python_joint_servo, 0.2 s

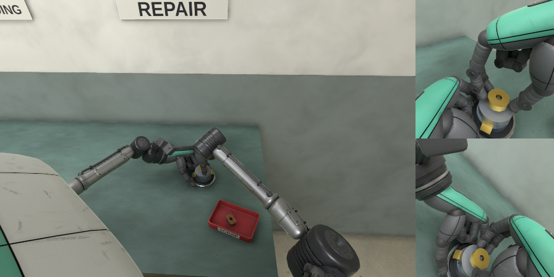R joints 62 30 -56 90 36 -73 38, 612 -93 63, 1 -1 -100, 98 18 1, 28, tips 14 24 125, 24 68 125, 6 66 125, -9 40 59, -21 40 54. L joints 69 8 -64 41 107 -49 -11, 614 -80 13, -37 -60 -71, -85 53 0, 46, tips 15 -8 125, 15 -94 126, 6 -45 63, -10 -43 56, -22 -41 51. Torso joints 240. Base. Camera 41 -168 687, 75 8 -66, 8 -100 -2
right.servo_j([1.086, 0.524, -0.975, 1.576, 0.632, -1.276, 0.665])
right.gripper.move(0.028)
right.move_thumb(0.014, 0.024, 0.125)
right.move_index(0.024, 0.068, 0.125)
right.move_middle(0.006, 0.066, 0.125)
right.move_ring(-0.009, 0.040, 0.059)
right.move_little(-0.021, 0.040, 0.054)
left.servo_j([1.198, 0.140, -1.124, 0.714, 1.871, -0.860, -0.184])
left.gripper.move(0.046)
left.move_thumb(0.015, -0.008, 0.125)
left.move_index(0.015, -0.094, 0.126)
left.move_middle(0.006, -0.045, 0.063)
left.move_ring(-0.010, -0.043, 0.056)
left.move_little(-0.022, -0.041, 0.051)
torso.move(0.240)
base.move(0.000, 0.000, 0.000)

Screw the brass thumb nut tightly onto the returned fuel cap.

right.servo_j([1.089, 0.520, -0.977, 1.572, 0.635, -1.278, 0.661])
right.gripper.move(0.033)
right.move_thumb(0.015, 0.023, 0.125)
right.move_index(0.024, 0.070, 0.125)
right.move_middle(0.006, 0.070, 0.125)
right.move_ring(-0.010, 0.040, 0.058)
left.servo_j([1.196, 0.138, -1.124, 0.712, 1.871, -0.858, -0.186])
left.gripper.move(0.031)
left.move_thumb(0.016, -0.033, 0.122)
left.move_index(0.016, -0.068, 0.126)
left.move_middle(0.006, -0.044, 0.064)
left.move_little(-0.021, -0.041, 0.051)
